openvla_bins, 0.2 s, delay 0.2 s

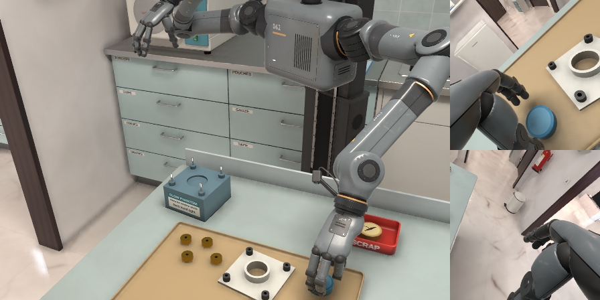R -202 -313 1363, 3 87 48, -78 32 -53, 96, tips 17 -13 122, 29 106 123, 6 107 125, -18 107 121. L 202 248 899, 3 87 49, 54 -43 72, 70, tips 16 -3 124, 27 -90 125, 6 -90 124, -13 -40 67. Base. Camera 1570, -3 -87 -49

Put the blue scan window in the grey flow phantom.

128 128 128 128 128 128 255 128 128 128 128 128 128 128 128 128 128 128 128 125 134 135 128 128 128 187 128 128 128 128 128 128 128 128 128 128 128 128 128 128 128
